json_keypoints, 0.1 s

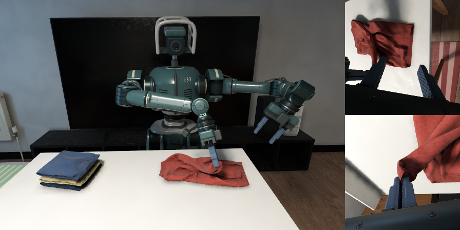R 546 124 960, 43 23 -87, -89 28 -36, 3. L 456 330 1021, -9 -50 -86, 32 81 -50, 58. Base. Camera 1196 -48 1373, -94 3 -33, 3 100 -1
{"right": {"points": [494.9, 96.2, 1064.5, 556.7, 120.5, 963.8, 536.0, 127.1, 955.4]}, "left": {"points": [466.8, 389.5, 1124.3, 468.9, 361.3, 1001.3, 443.9, 298.1, 1040.3]}, "base": [0.0, 0.0, 0.000]}

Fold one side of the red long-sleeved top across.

{"right": {"points": [487.6, 103.7, 1074.0, 545.4, 126.6, 970.9, 527.1, 135.1, 964.6]}, "left": {"points": [466.7, 389.5, 1124.4, 468.9, 361.3, 1001.4, 443.8, 298.1, 1040.4]}, "base": [-0.2, 0.1, 0.000]}
